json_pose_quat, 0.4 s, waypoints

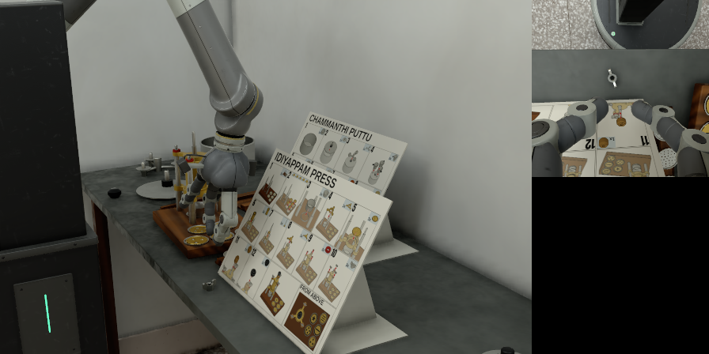R -214 -341 909, 10 17 -98, 99 -5 9, 25, tips 0 -25 176, 30 122 160, 0 22 178, -30 125 157. Base. Camera -1524 175 1437, 86 -42 -29, -44 -90 -3
{"arm": {"position": [-0.214, -0.341, 0.909], "rotation": [0.027, -0.719, -0.688, -0.093], "gripper": 0.025, "thumb": [0.000, -0.025, 0.176], "index": [0.030, 0.122, 0.160], "middle": [0.000, 0.022, 0.178], "ring": [-0.030, 0.125, 0.157]}, "base": [0.000, 0.000, 0.000]}

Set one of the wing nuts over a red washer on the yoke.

{"arm": {"position": [-0.217, -0.339, 0.807], "rotation": [0.030, -0.698, -0.709, -0.093], "index": [0.030, 0.126, 0.156], "middle": [0.000, 0.023, 0.178]}}
